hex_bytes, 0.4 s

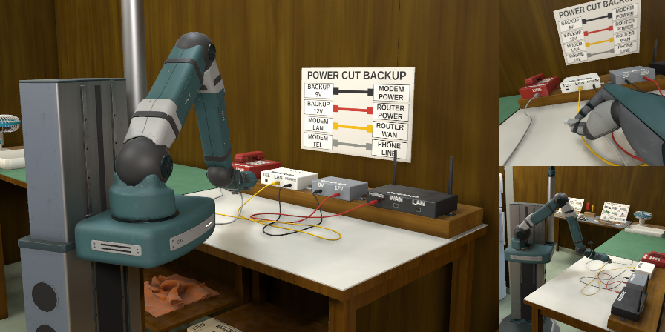R -40 380 1733, -28 58 77, 90 -13 42, 0, tips 15 36 125, 17 57 127, 6 45 63. Base. Camera 453, 0 17 99, 100 1 0

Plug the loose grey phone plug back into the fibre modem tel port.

80F7F5801800800800FFF800800800800800800800800800801800996
